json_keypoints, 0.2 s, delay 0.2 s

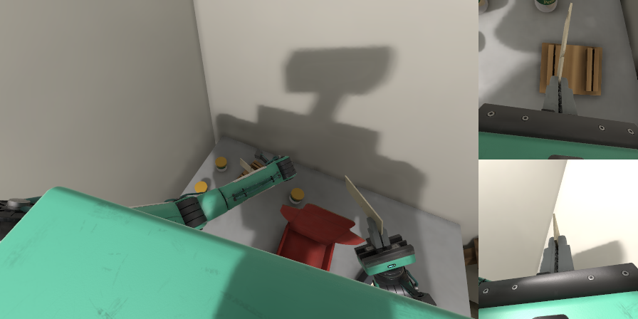R 351 -234 448, 43 55 71, 49 -81 33, 2. L 592 73 113, 25 45 -86, 87 -49 0, 2. Base. Camera 122 18 916, 54 17 -83, 29 -96 0
{"right": {"points": [298.8, -300.0, 362.3, 345.5, -224.9, 444.2, 356.3, -242.9, 451.5]}, "left": {"points": [561.7, 19.1, 216.2, 601.8, 67.4, 113.4, 582.5, 78.3, 113.4]}, "base": [0.0, 0.0, 0.000]}

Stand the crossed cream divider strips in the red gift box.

{"right": {"points": [298.7, -299.9, 362.5, 345.2, -224.5, 444.2, 356.4, -243.1, 451.8]}, "left": {"points": [542.8, 35.1, 264.6, 609.5, 59.0, 167.0, 596.9, 78.3, 165.9]}}
